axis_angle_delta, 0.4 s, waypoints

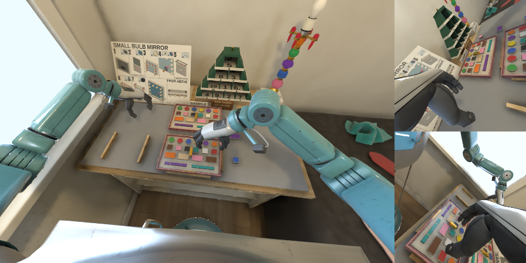R 397 -26 906, 3 2 -100, 7 100 2, 60, tips 15 9 124, 21 84 125, 4 84 125. L 571 283 881, 0 0 -100, -75 66 0, 60, tips 15 -10 124, 21 -84 125, 4 -84 125. Base. Head 4 54. Camera 150 5 1330, 59 4 -81, 7 -100 0

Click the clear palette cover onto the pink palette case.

done
